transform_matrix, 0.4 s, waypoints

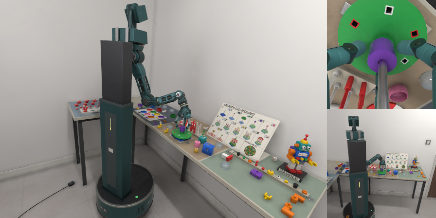R 131 -433 893, 0 0 -100, 31 95 0, 48, tips 0 -32 152, 28 16 152, -28 16 152. Base. Camera -907 -843 1391, 82 47 -32, 52 -85 9
matrix: -0.950 0.313 -0.002 0.131 0.313 0.950 0.000 -0.433 0.002 -0.001 -1.000 0.893; gripper: 0.048; thumb: 0.000 -0.032 0.152; index: 0.028 0.016 0.152; middle: -0.028 0.016 0.152
base: 0.000 0.000 0.000

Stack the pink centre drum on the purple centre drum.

matrix: -0.930 0.367 0.000 0.142 0.367 0.930 0.002 -0.439 0.001 0.002 -1.000 1.008
